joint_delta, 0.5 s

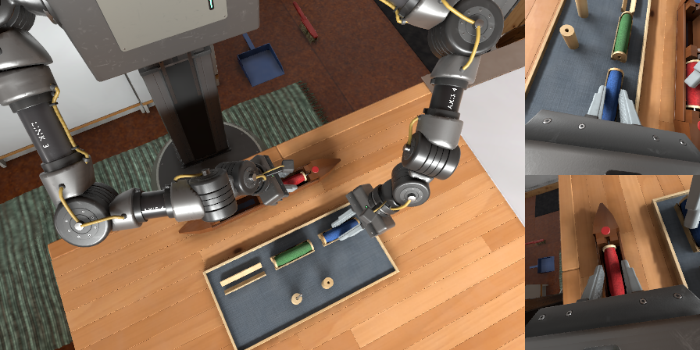R joints 50 7 -79 94 -54 -26 -120, 391 139 40, -2 63 -78, 100 4 0, 32. L joints 75 40 -109 81 -33 21 -133, 553 205 33, 2 -62 -79, -100 -4 0, 24. Torso joints 839. Base. Camera 685 -61 935, -35 15 -93, 40 92 0

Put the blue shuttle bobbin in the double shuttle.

R517502526534453496545514 L526519508541481490519476 T501 B500500500
